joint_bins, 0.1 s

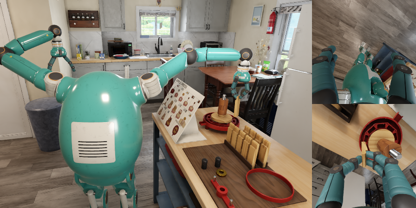R joints 116 66 97 70 67 92 20, 154 -747 230, -1 0 -100, 66 75 0, 4, tips 0 -10 144, 12 11 146, -12 10 146. L joints 123 98 -73 115 -55 110 0, 323 323 338, 0 0 -100, 64 -77 0, 126, tips 0 75 145, 12 -74 147, -12 -74 147. Torso joints 468. Base. Camera -942 -246 605, 93 -2 -36, -2 -100 1

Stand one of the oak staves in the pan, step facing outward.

126 123 128 122 132 132 163 0 128 128 128 128 128 128 128 128 128 128 128 128 128 128 128 128 255 128 128 128 128 128 128 128 128 128 128 128 128 128
